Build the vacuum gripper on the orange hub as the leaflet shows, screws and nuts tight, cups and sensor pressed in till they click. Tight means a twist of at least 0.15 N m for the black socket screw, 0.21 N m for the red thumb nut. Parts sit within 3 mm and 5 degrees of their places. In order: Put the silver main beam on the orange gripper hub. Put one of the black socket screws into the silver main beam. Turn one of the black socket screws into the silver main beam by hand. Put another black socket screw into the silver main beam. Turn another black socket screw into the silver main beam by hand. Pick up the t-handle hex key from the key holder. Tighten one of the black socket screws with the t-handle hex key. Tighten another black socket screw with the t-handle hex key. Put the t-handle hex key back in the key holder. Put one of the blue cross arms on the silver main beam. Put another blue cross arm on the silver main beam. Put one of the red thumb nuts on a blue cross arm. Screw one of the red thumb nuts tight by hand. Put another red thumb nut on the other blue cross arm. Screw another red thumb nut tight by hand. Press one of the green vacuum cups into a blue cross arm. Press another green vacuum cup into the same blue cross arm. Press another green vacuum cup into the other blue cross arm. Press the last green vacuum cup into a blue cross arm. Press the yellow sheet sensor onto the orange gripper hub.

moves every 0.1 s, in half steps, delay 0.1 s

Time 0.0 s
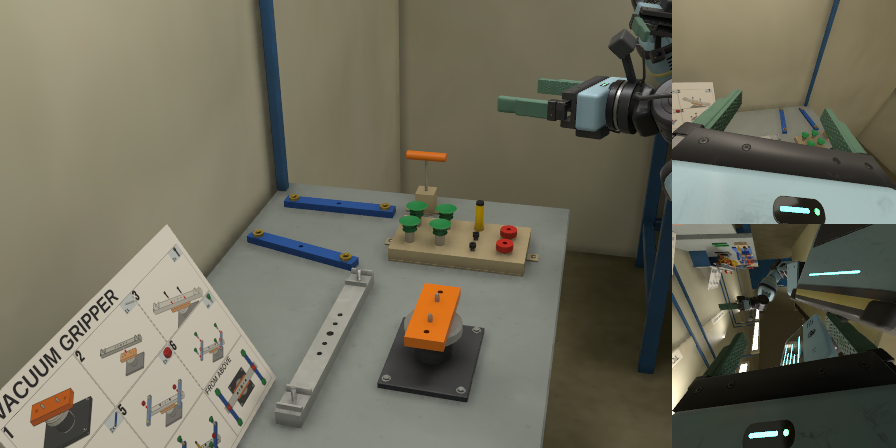C529 R652611606488507401598516489110e697673657 L560598513422507562563510577110e621636417

hold
R500484500
R500460500
R500436500
R500420500
R500420498
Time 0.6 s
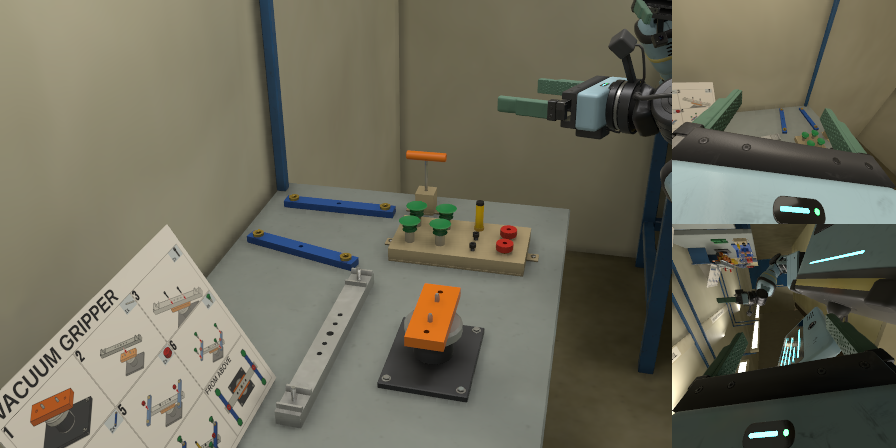C529 R651601606488508401598516489110e693668659 L560598513422507562562510577110e621636417

R502432498
R502450500
R500468500
R500482500
hold
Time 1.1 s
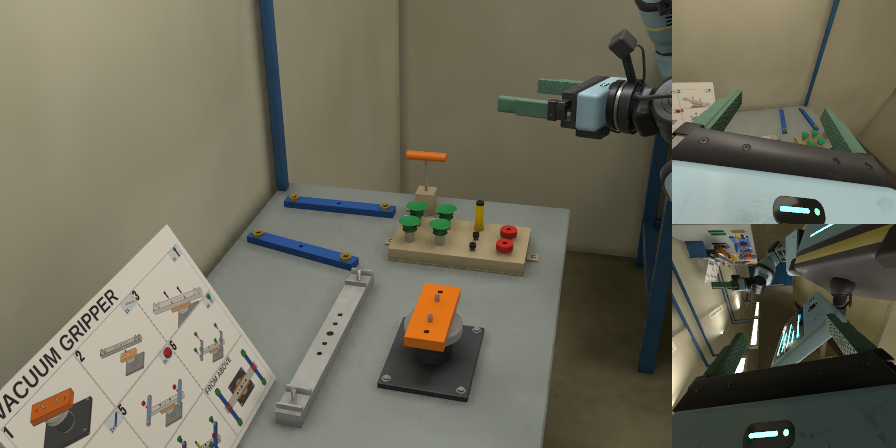C529 R652587605488508401598516489110e686654662 L560598513422507562562510577110e621636417

hold
hold
B503501504
B511502514
B521505528
B531508541
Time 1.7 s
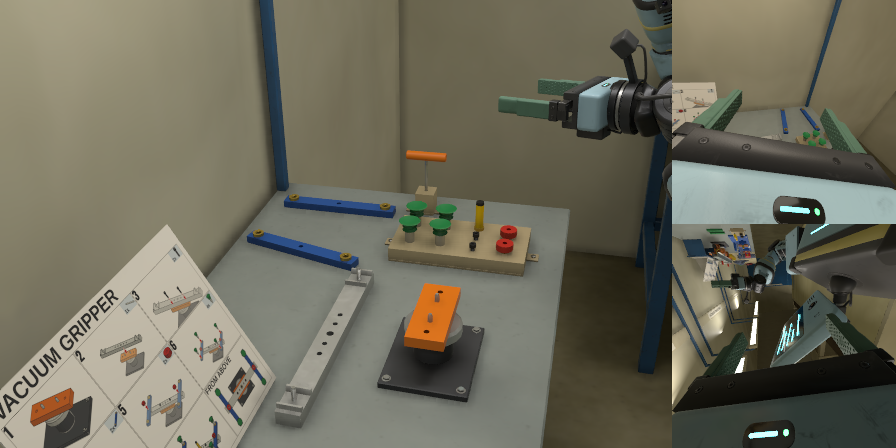C529 R650586605489507401598516490110e682654662 L559597511421507561561510579110e621636416

B540511552
B546513562
B551515569
B554516572
B555516573
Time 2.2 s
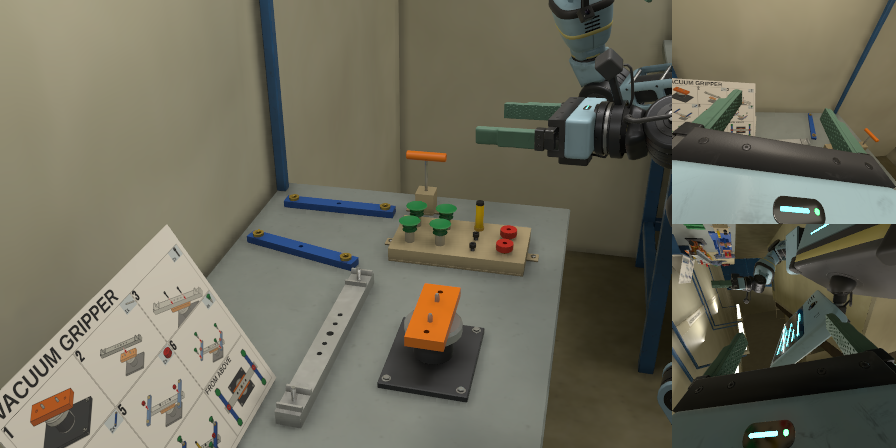C529 R613586596510507401598516511110e634654658 L544597485410507543544510589110e624636405

R498500498 B553516572
B550515568
B545513561
B538511551
B529508540
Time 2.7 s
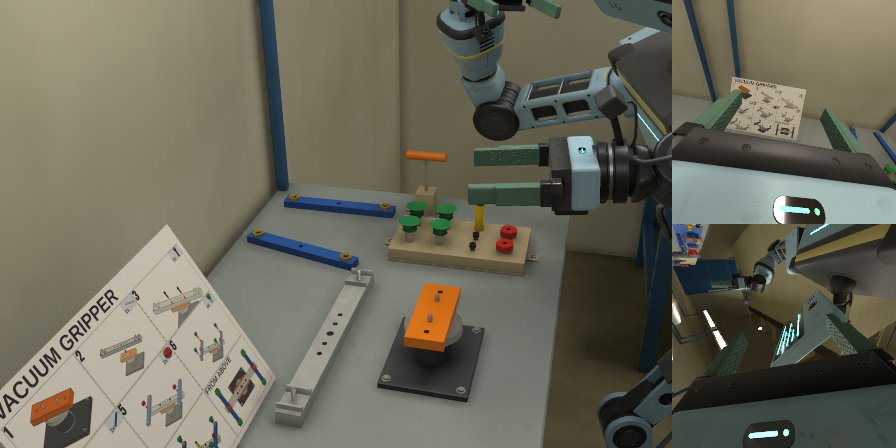C529 R571586573535507407592516536110e575654639 L533598448402507519519509598110e632637392

B519505527
B509502513
hold
hold
hold
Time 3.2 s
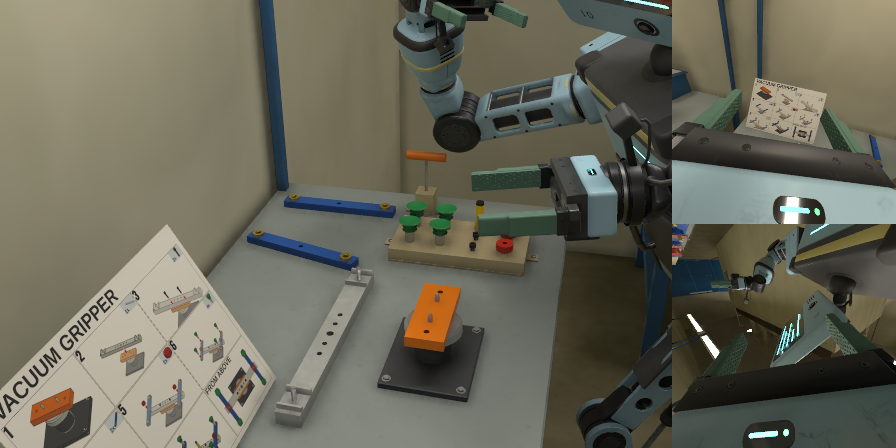C529 R559586563543507410588516544110e557654629 L532598435401507510511509599110e635636388

hold
R473510481506502500500
R450520465512504499495
R434538453518504499500
R427556446522506497490
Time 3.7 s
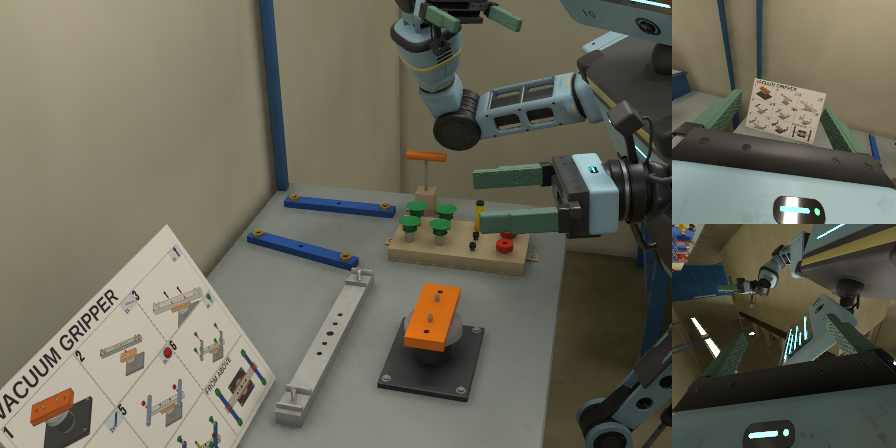C529 R554588559542511410589514543108e556652627 L532598436401507510510510599110e635636388

R423568446524510497500
R425572448526512499492
R428576452528514499500
R430580452530514498492
R430582454530516498500
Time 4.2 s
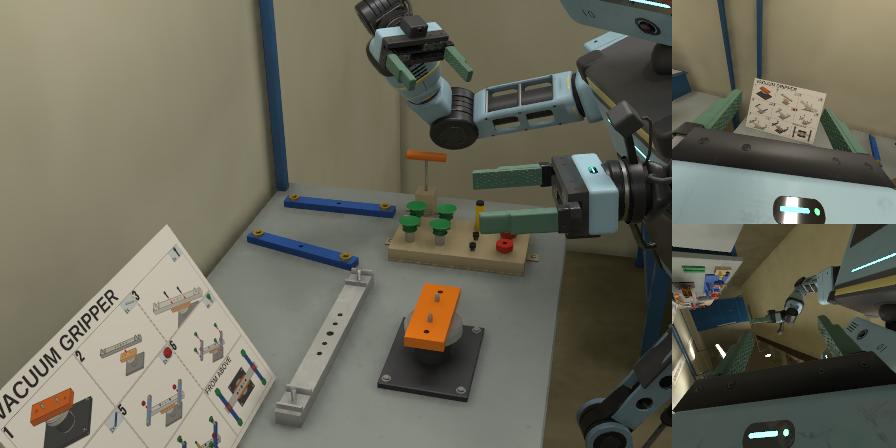C529 R534606545535531412593502538090e553649622 L532598436401507510510510599110e635636388

R432582457530518500494
R436584461530520500500
R438582461528520501495
R440582463528522501500
R442586465526522501497
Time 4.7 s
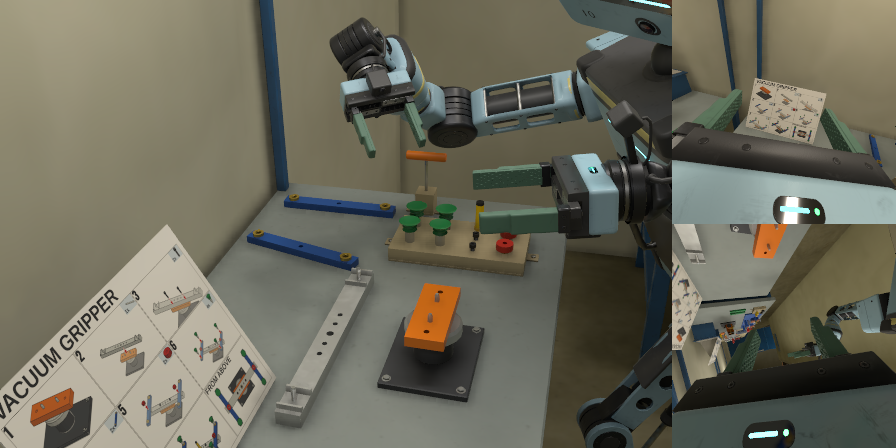C529 R517629534523554419597492522071e551647616 L532598436401507510510510599110e635636388

R444588467526524501500
R444590467526524503500
R446592467524524503500
R447596469522526503500
R449600473520526505500
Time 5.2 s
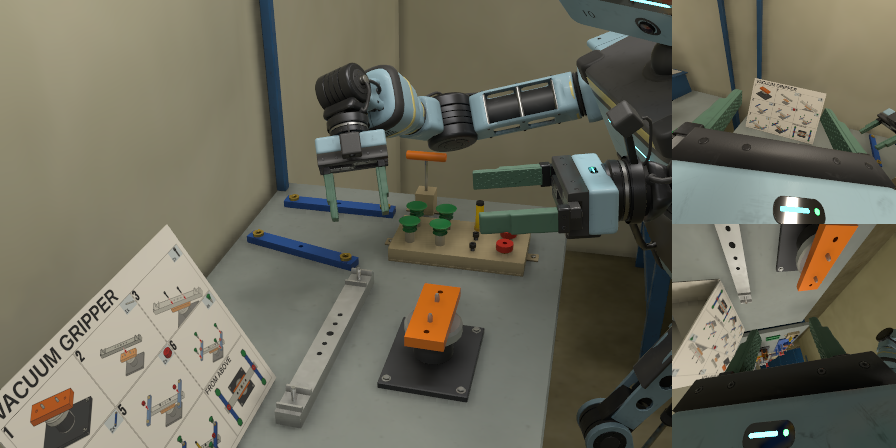C529 R502653525507572431600490499068e549646609 L532598436401507510510510599110e635636388

R453602476518524507500e504526466
R459604478516524507500
R467604480514522505500
R475590485512518505500
R482576491510514504500
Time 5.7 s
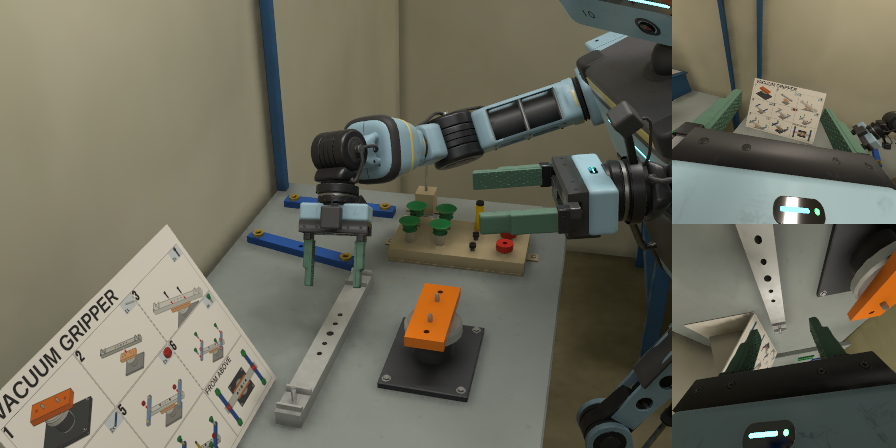C529 R490681519490583445597496477068e550653600 L532598436401507510510510599110e635636388

R488554493506510504500
R494536498502506502500
R498516500
R500504500
hold
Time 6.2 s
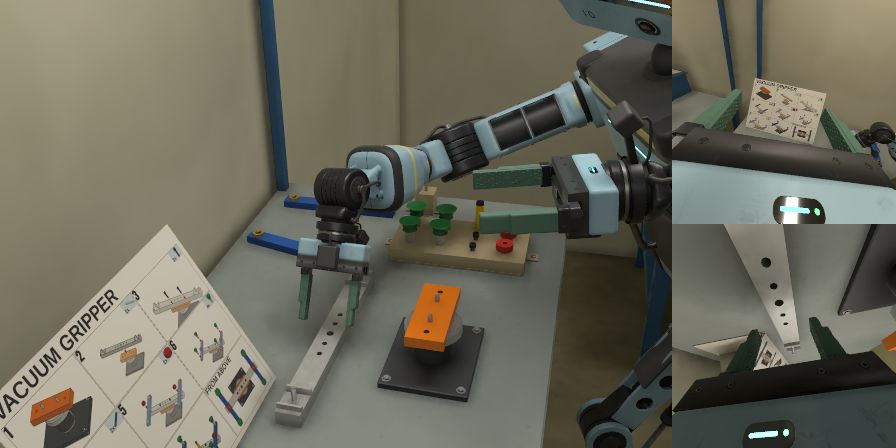C529 R487694517484585450595500469068e552657597 L532598436401507510511510599110e635636388

hold
hold
R500500500
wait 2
R504518508502502500500
R505538516502504500500
R505548516
R504546508
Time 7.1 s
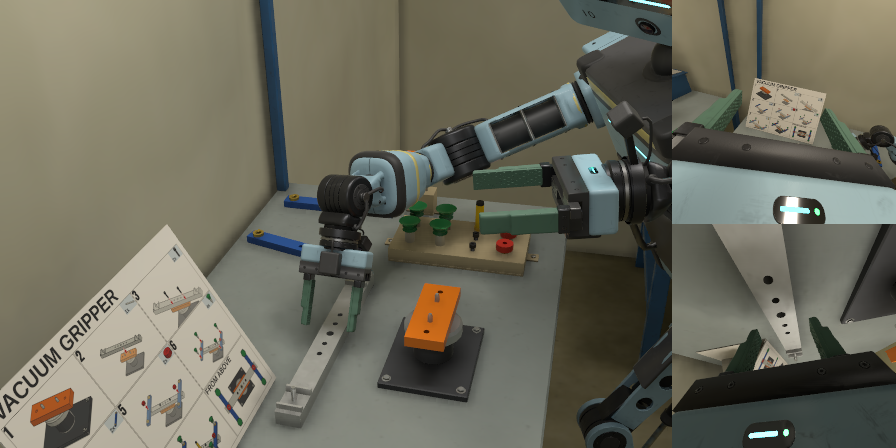C529 R488699519483586451595500468068e552659598 L532598436401507510511510599110e635636388

R502534502
R500522500
R498510500
hold
hold
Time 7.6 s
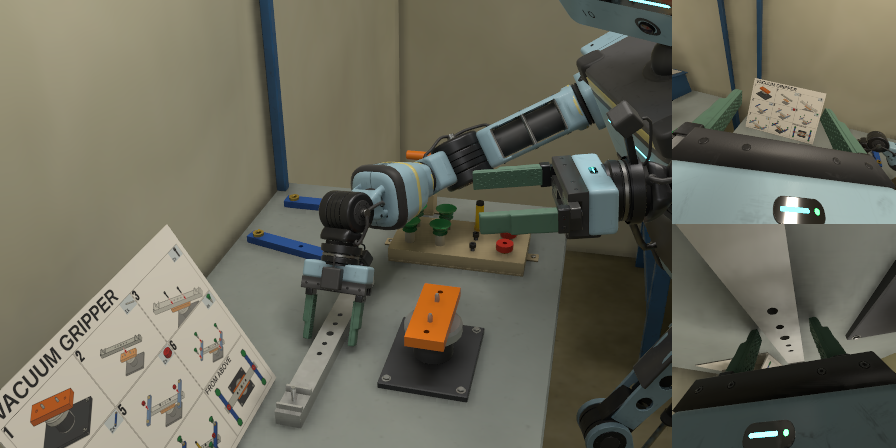C529 R488706520483586451595500468068e554662599 L532598436401507510511510599110e635636388

R502500500500500500460
R502500500500500500460
R500500500500500500460
R500500500500500500460
R500500498500500500490
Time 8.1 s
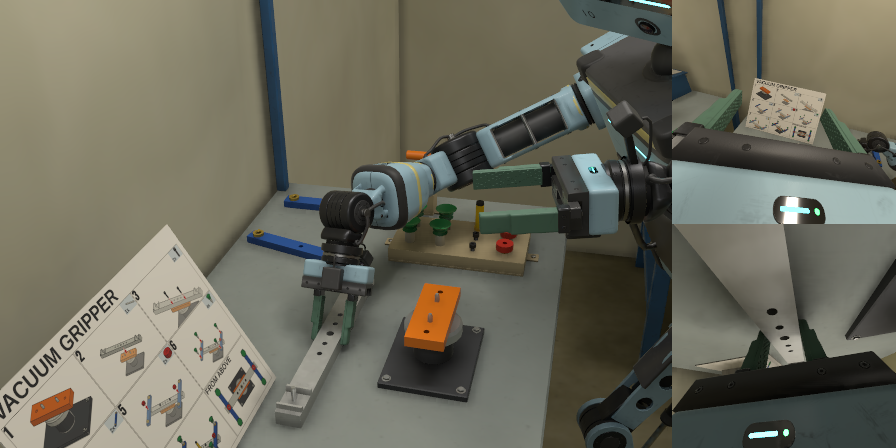C529 R488706520483586451595500468040e554662599 L532598436401507510511510599110e635636388

R500500500500500500490
R500500500500500500490
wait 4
R500474498
R506446498
R518412491
R539398490
R559406485
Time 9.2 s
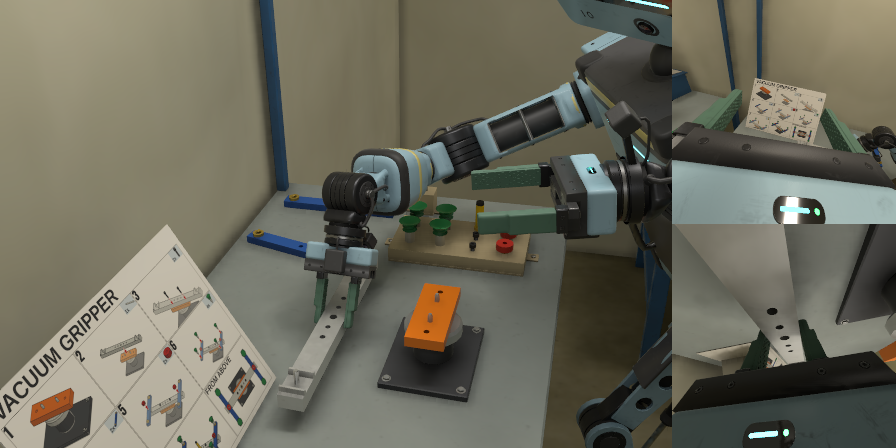C529 R491695519483586452594500467040e553659600 L532598436401507510511510599110e635636388

R571420482496496500500e501496518
R583436478e503504512
R589444474e501502510
R593456473
R591464475498496500500
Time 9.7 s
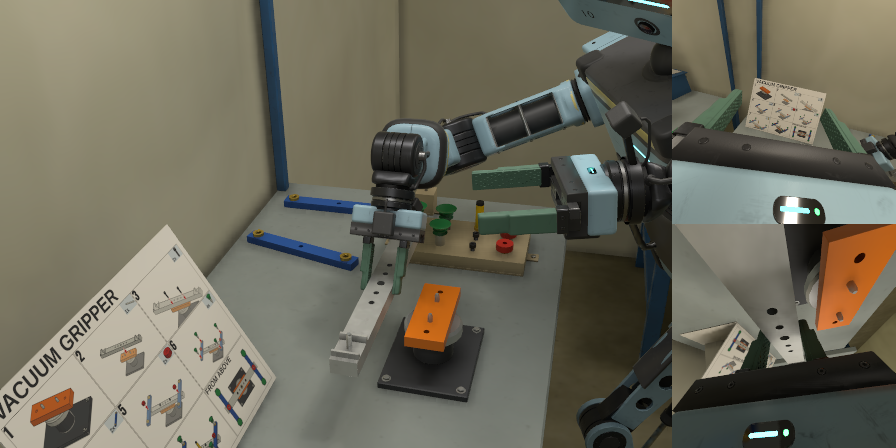C529 R512677513483586451595500468040e552657605 L532598436401507510511509599110e635636388

R581476478
R565488483
R545496488
R528498491
hold
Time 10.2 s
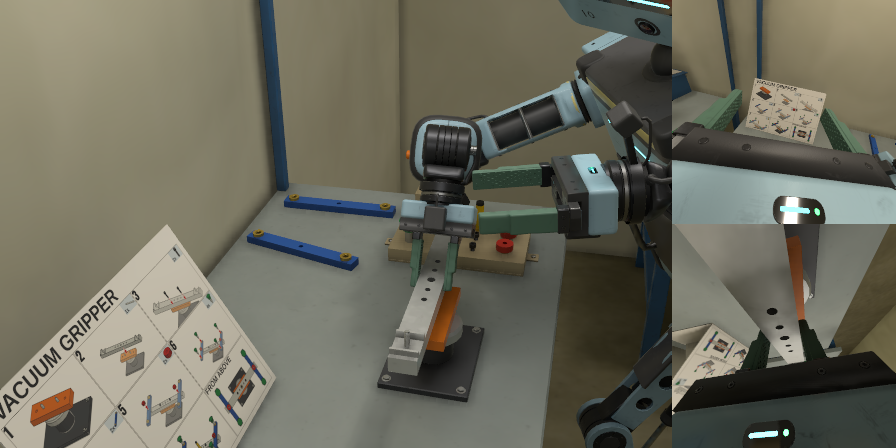C529 R529674509484586451595500469040e553659604 L532598436401507510511509599110e635636388

R504496500
hold
hold
hold
R502494500
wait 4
R502492502
hold
R502494502498500502500
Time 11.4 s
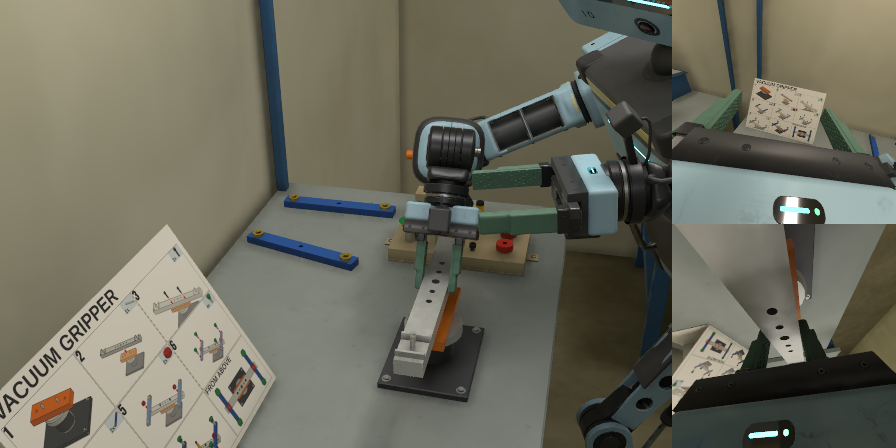C529 R530675508484586451595500469040e553659603 L532598436401507510511510599110e635636388

hold
hold
R502494500
R500498498
R498502498
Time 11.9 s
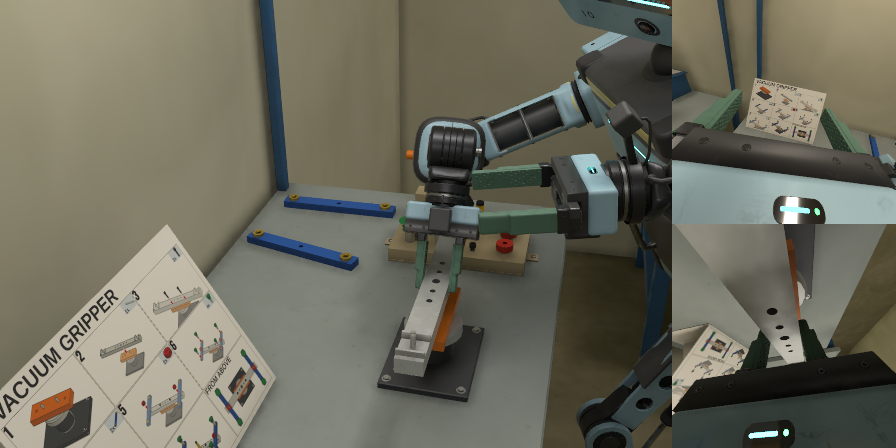C529 R530675508484585450595500469040e553660604 L532598436401507510511510599110e635636388

R498504498500500498500
R498504498
R498504498
R500504498500502500500
R500504500
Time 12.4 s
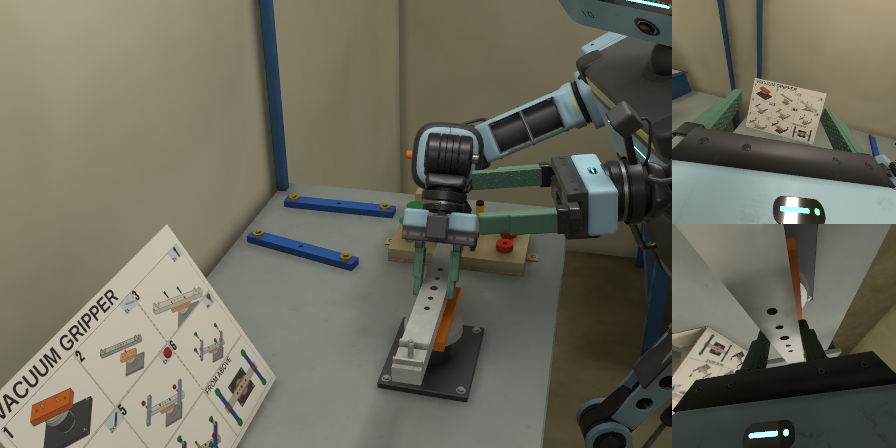C529 R529678507485586451595499469040e554660603 L532598436401507510511509599110e635636388

R500504502
R500504502
R500504502
R502504502
R502504502
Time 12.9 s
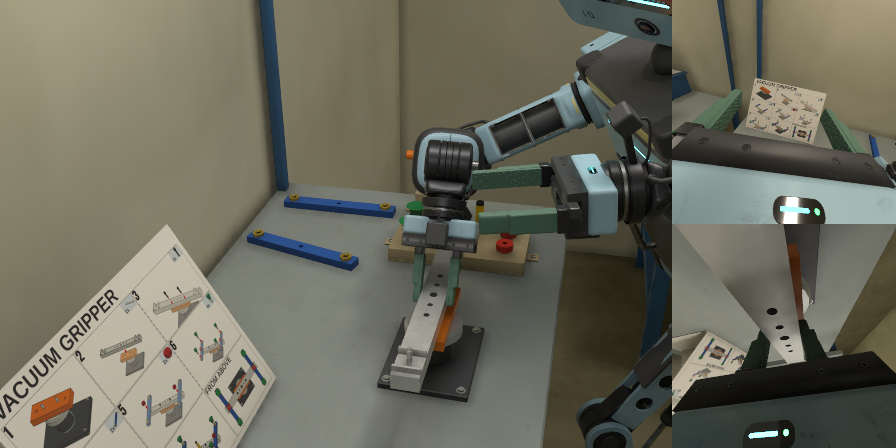C529 R529680507484586451595499468040e554662603 L532598436401507510511510599110e635636388

R502504500
R500504500
R502504500
R502506500
R500494502500500500500
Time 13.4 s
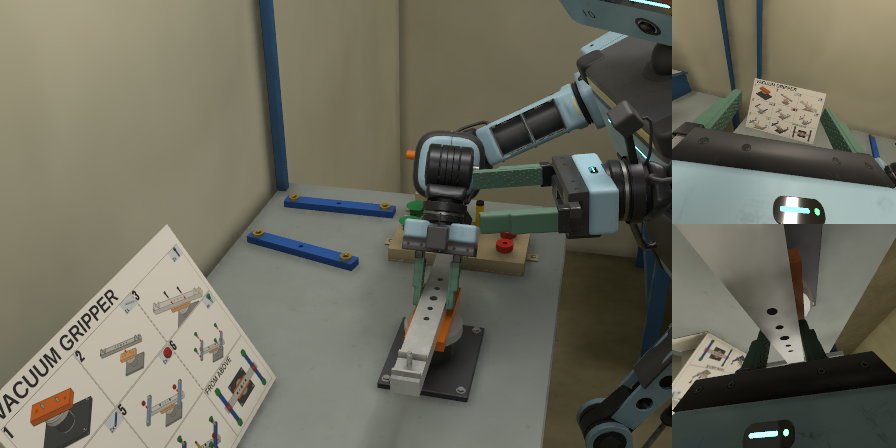C529 R529682507484586451595500468040e555663603 L532598436401507510511510599110e635636388

R502494502
hold
R502494500498500500500
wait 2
R500494500500500500528
R502500500
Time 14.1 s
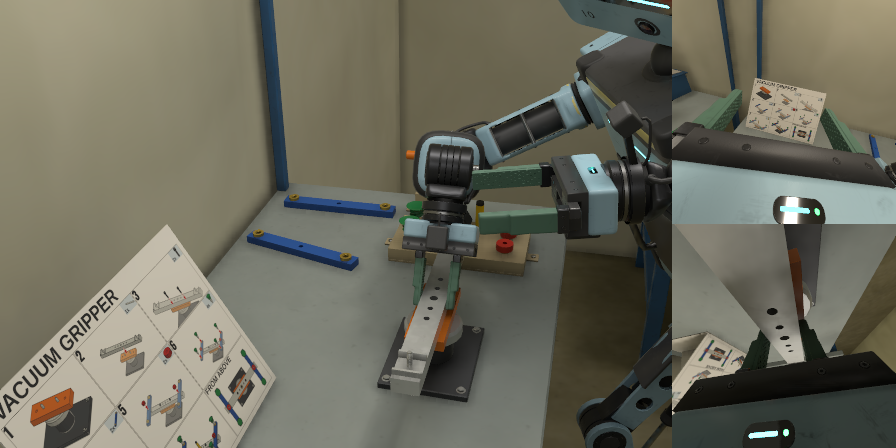C529 R529682507484586451595500468040e555663603 L532598436401507510511509599110e635636388

hold
hold
hold
hold
R500500500
R500484500
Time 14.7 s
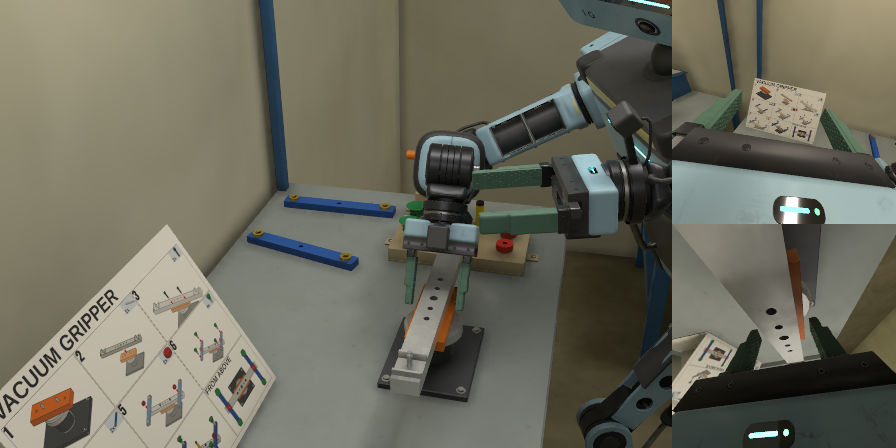C529 R529682507484586451595500468068e555663603 L532598436401507510511510599110e635636388

R500456500
R500440500
R500438500
R500450500
R500464500
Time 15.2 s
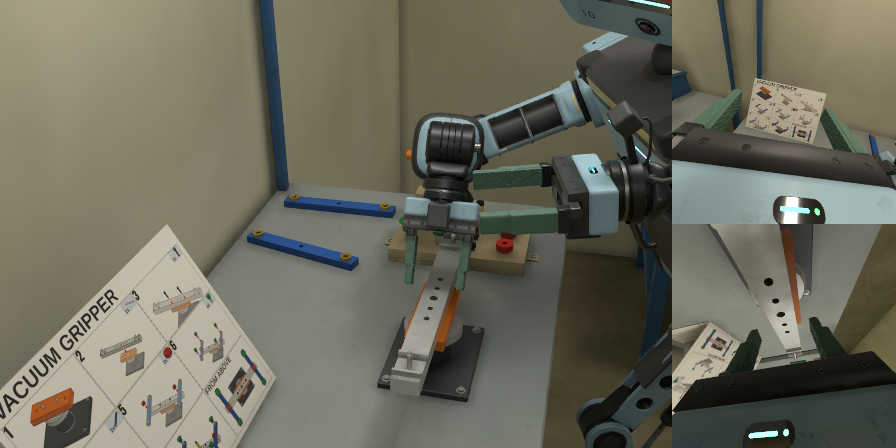C529 R529671507484586451595500468068e552657602 L532598436401507510511510599110e635636388

R500480500
hold
R500498500
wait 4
R498500500
hold
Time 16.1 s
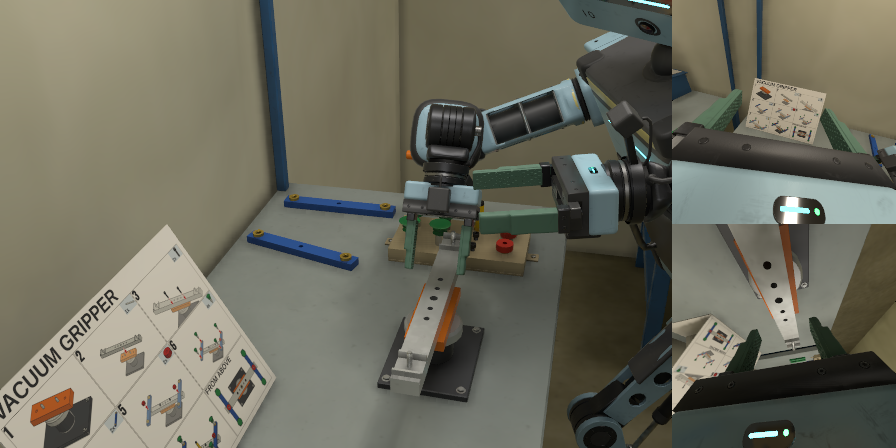C529 R529666507484586451595500468068e551654601 L532598436401507510511510599110e635636388

hold
hold
B500502499
B498506496
B497512491
R500500496 B495519487
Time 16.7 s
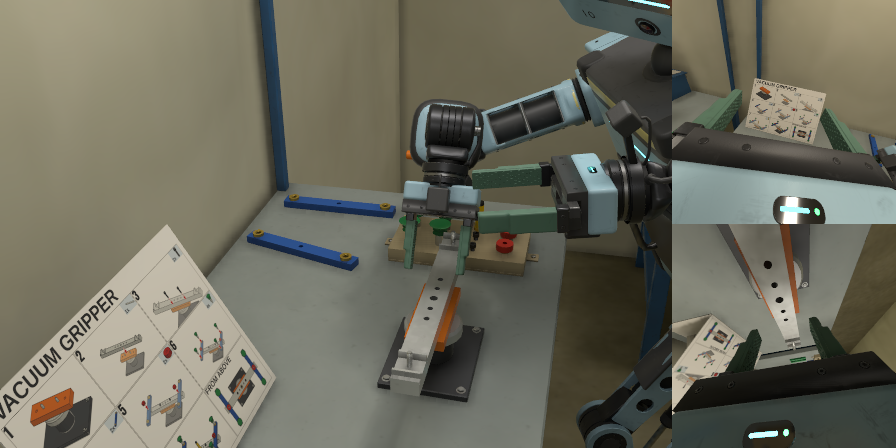C529 R529666507484586451595500468068e551654600 L532598436401507510511510599110e635636387

B494525484
B493529481
B492532478
B492534476
B492535476
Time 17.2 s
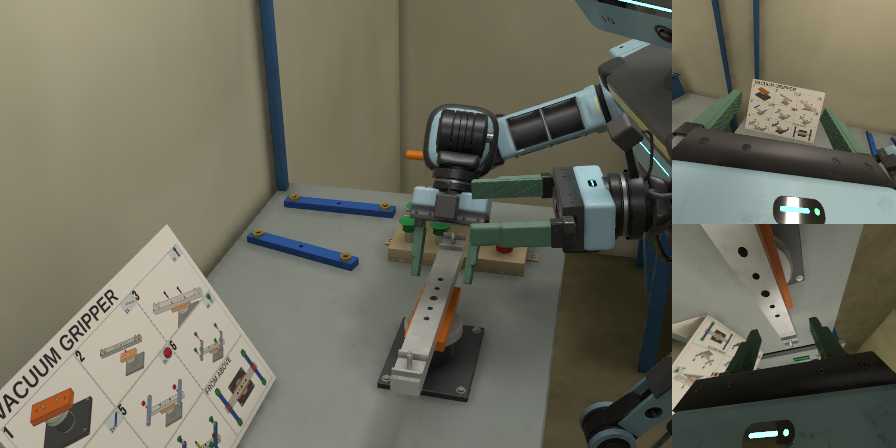C529 R531666502481586452593500463068e560654593 L530598430401507516516510598110e629636375

B492534476
B492533477
B492531478
B493528481
B495523484
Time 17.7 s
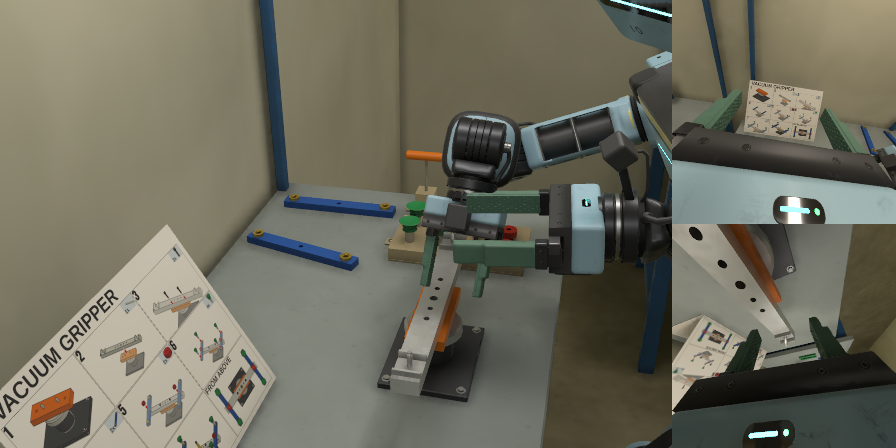C529 R534666493476586454589500454068e570654582 L526598422404507525526509596110e620636359

B496518488
B497512492
B498506496
hold
hold
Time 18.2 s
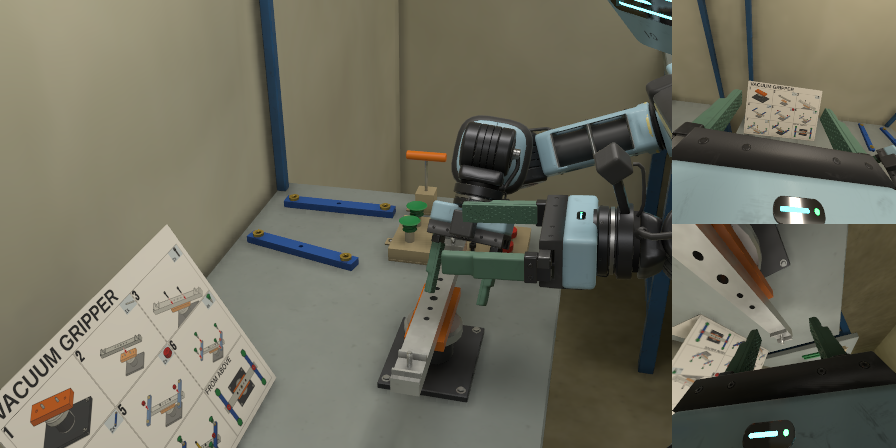C529 R535666489475586455587500450068e575654577 L524598418405507529530509595110e615636351

R500500502
hold
hold
hold
hold
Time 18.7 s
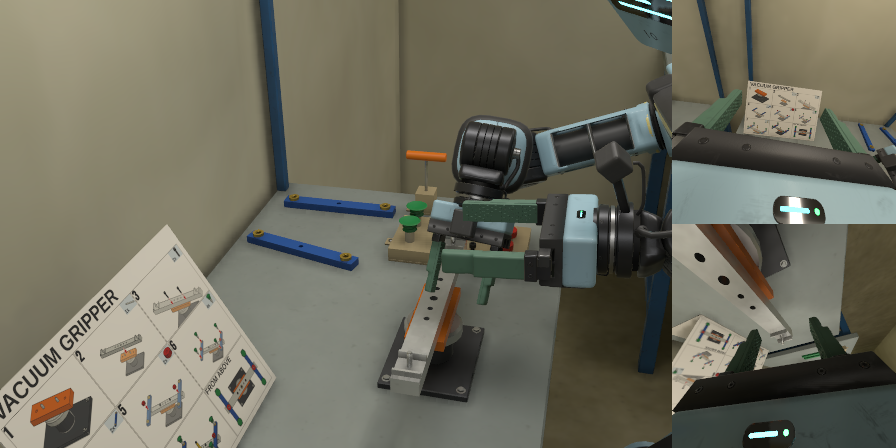C529 R535666489475586455587500450068e575654577 L524598419405507529530509595110e616636351

R507488528504496500500
R513476557508492500491
R518476585512488501500
R523486601516484501487
R525494609520482499500
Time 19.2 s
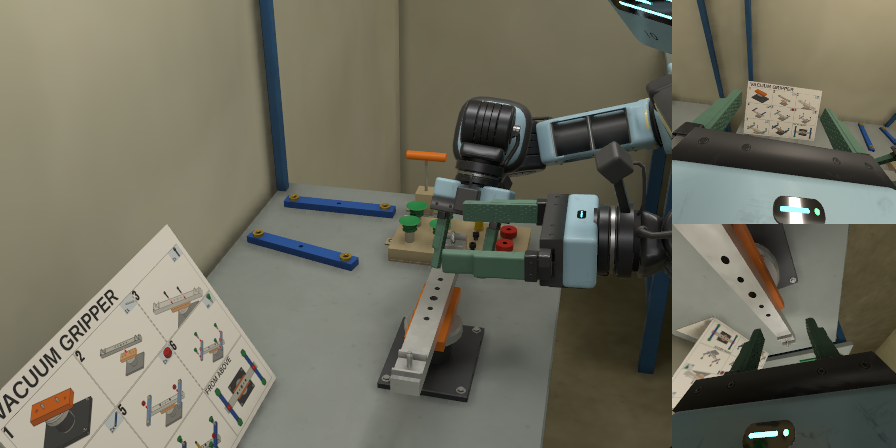C529 R538661503477588459590503456052e576651585 L524598419405507529530510595110e616636351

R524502611522480499489
R524510611522478499500
R524516611522476497491
R524520611522474495500e548468577
R524524611522474495497e554460577
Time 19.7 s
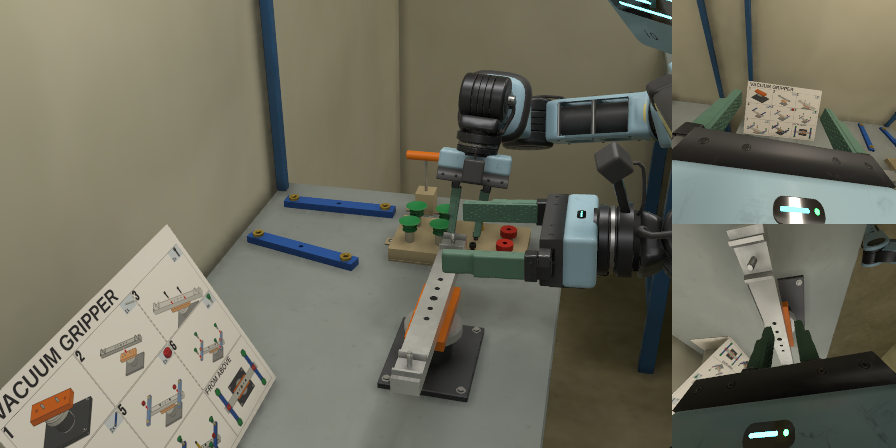C529 R545663533485595473597509477029e586647605 L524598419405507529530510595110e616637351

R525528609520474495500e557476567
R525536605520474493500
R523544603520476493500
R523550601518476493500
R521560593516478493500
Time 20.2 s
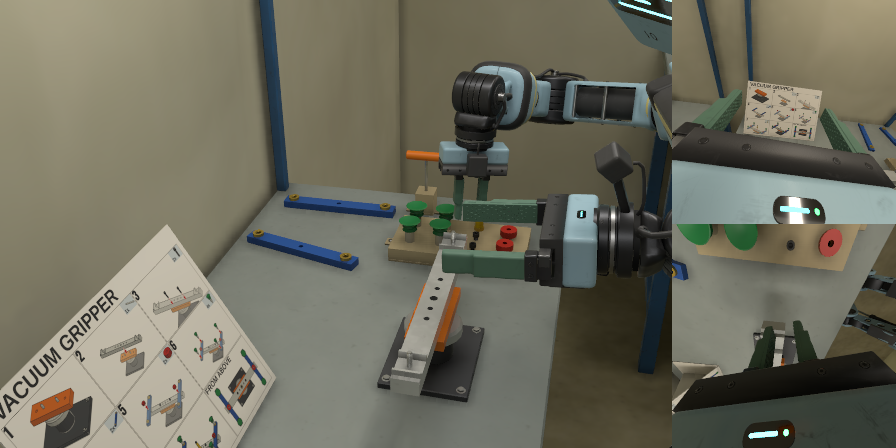C529 R552673562495599489600505503026e601642622 L524598419405507529530510595110e616636351

R518566583516480495500
R513566563512484495500
R510562543508488496500
R505548522506492498500
R503530512504496498500
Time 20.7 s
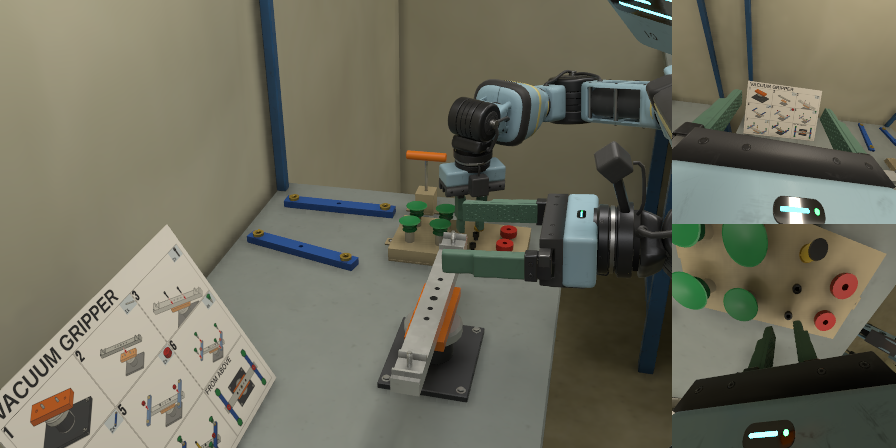C529 R556690580501600499598499519026e613645629 L524598419405507529530510595110e616636351

R502514504
hold
hold
hold
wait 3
R504516498500498500500
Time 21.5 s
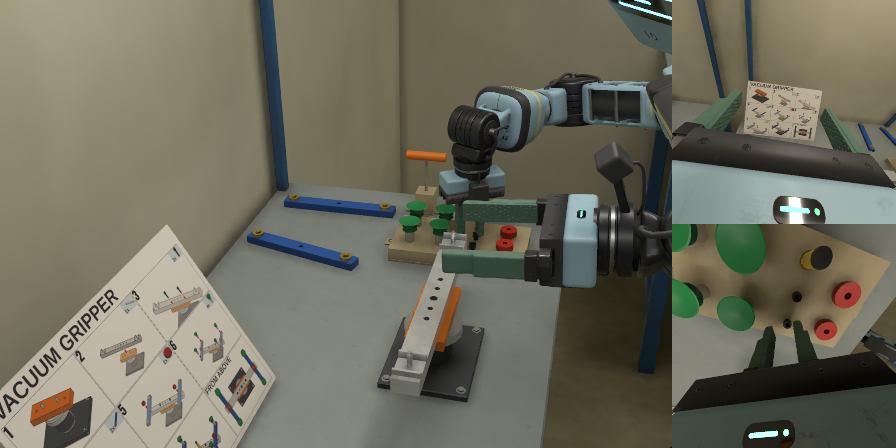C529 R556692581501600501598498520026e614646629 L524598419405507529530510595110e616636351

R508530496
R506530496
R502520498
R500510500
R500504500
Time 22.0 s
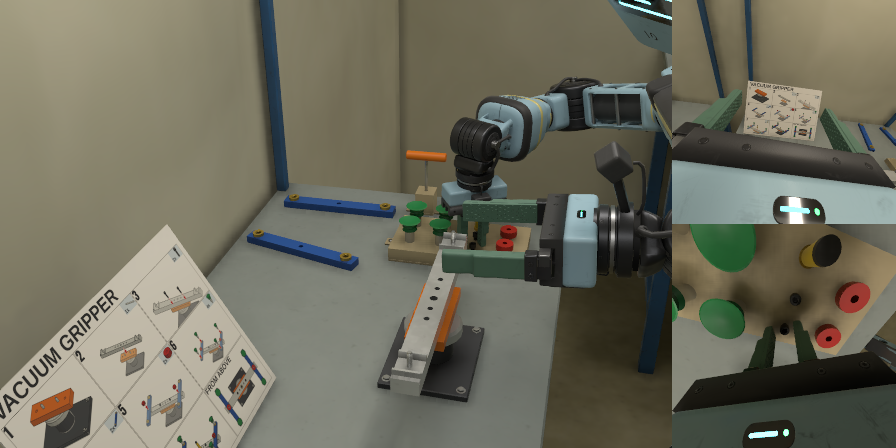C529 R557698580502600501598498521026e615648629 L524598419405507529530510595110e616636351

hold
R500500500500500500474
hold
hold
hold
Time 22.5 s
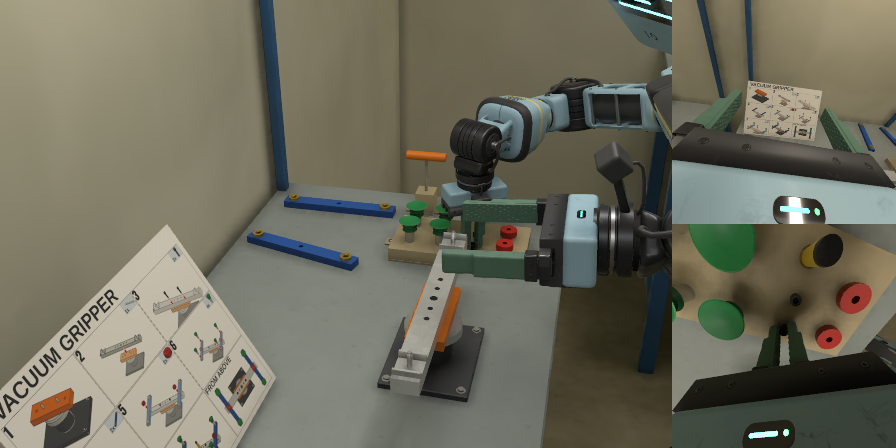C529 R557698580501600501598498521012e615648629 L524598419405507529530510595110e616636351

hold
hold
R500474500
R500448500
R500428498500496500500
R498420494500490500500
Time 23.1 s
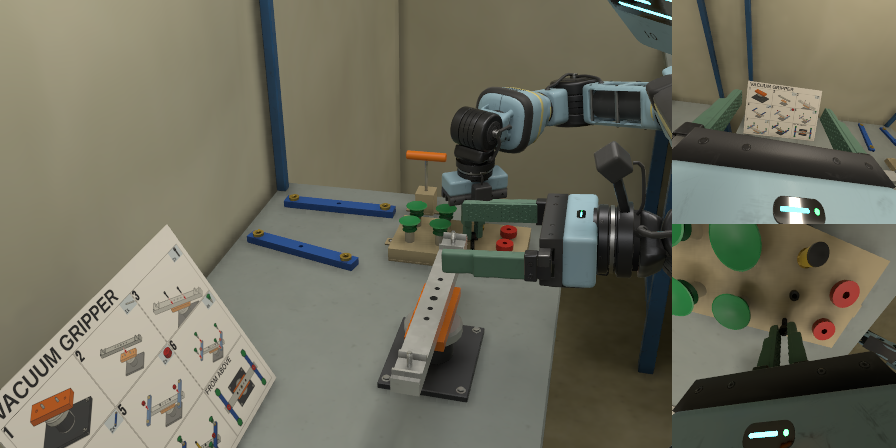C529 R557691580501600501598499521011e615646629 L524598419405507529530510595110e616636351

R493410480500482498500e466462490
R488406465500476498500e453444484
R481414447500474500500e443430477
R475426433500472500500e438424467
R470438418500468500500e432422453
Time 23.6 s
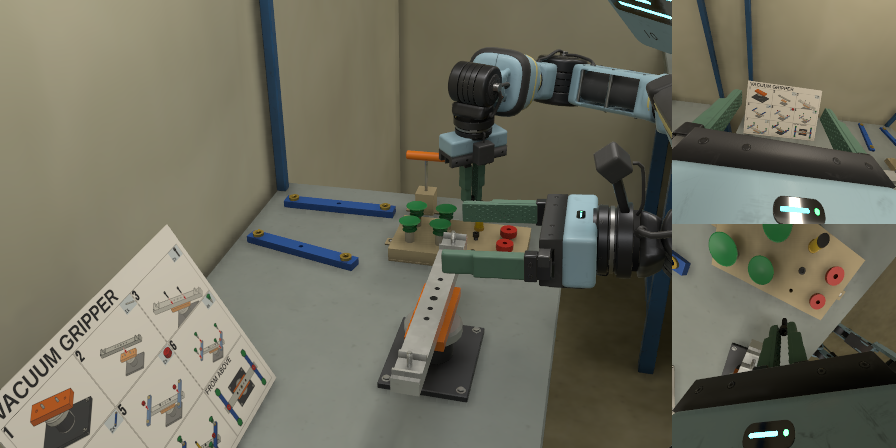C529 R554667571501600501592498540011e605634626 L524598419405507529530509595110e616636351

R466450410500468500500e433426443
R465466406500468500500e433450435
R463476404500466500500e434472427
R463484400500466500500
R463492400498466500500
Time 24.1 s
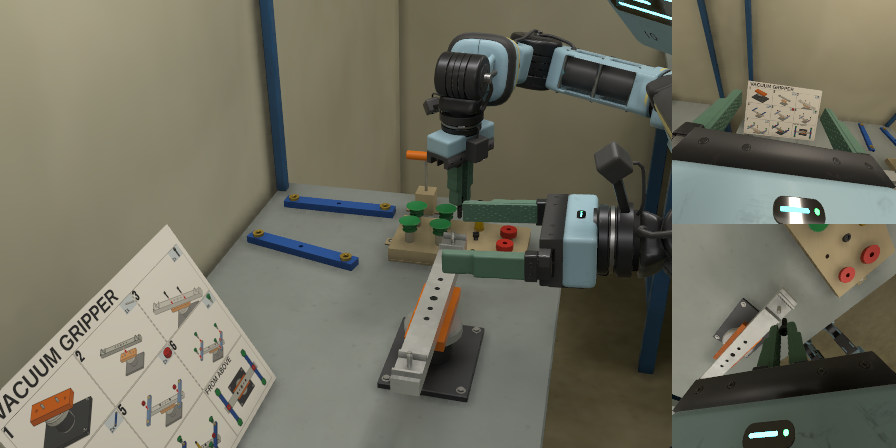C529 R544657546502600501575498566011e586618610 L524598419405507529530510595110e616636351

R461498400498466500500
R461506400500468502500
R463512398500468502500
R463516400498470502500
R463522402498472500500
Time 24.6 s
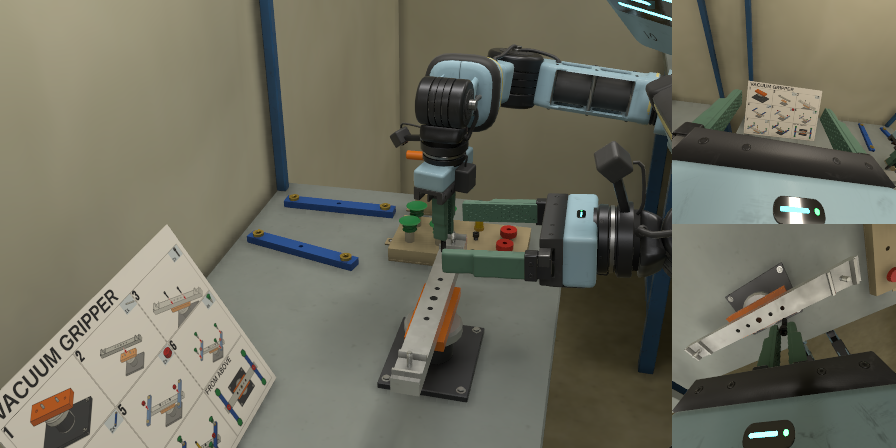C529 R534657518502600501551498586011e572617585 L524598419405507529530510595110e615636351

R463528408500474502500
R470532420500480502500
R475532439500486502500
R484526461498490502500
R491520480498494502500
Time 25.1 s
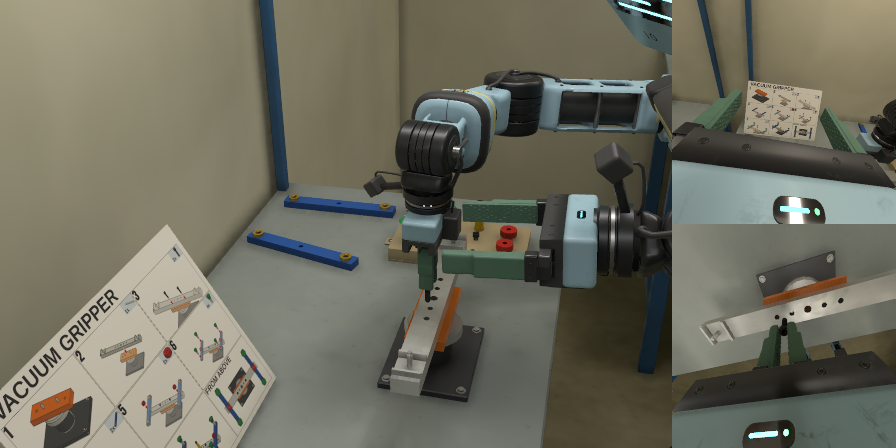C529 R526665497502600501533498594011e567619561 L524598418405507529530510595110e615636351

R496512492
hold
hold
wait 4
R500500500502500502500
R504500498504500508500
